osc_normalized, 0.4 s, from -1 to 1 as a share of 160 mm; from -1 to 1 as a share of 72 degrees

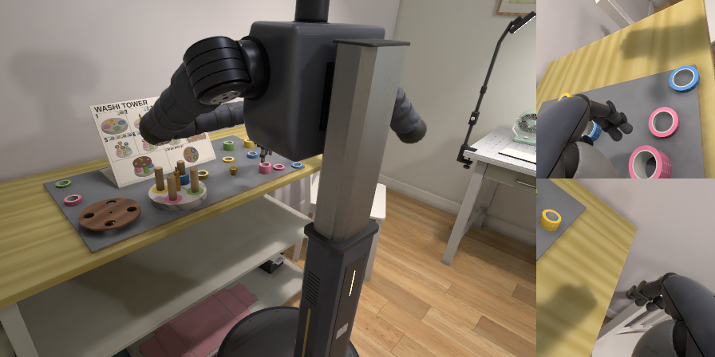R 354 -480 211, 0 0 -100, 100 0 0, 96, tips 15 -12 123, 21 106 124, 4 106 125, -13 107 122, -28 104 102. L 367 -158 78, 0 0 -100, -57 82 0, 59, tips 15 -10 124, 23 -84 125, 7 -84 125, -10 -40 66, -21 -39 60. Base. Camera -491 569 550, 67 -59 -45, -64 -77 4

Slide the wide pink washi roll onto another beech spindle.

[0.000, 0.000, 0.000, 0.000, 0.000, 0.000, -1.00, 0.000, 0.000, 0.000, 0.000, 0.000, 0.000, 0.000, 0.000, 0.000, 0.000, 0.000, 0.000, 0.000, 0.000, 0.000, 0.007, 0.002, -0.071, 0.000, 0.000, 0.000, -0.06, 0.000, -0.046, 0.000, 0.001, 0.019, 0.000, 0.000, 0.017, 0.000, 0.002, -0.005, -0.011, -0.002, 0.003, -0.009, 0.000, 0.000, 0.000]
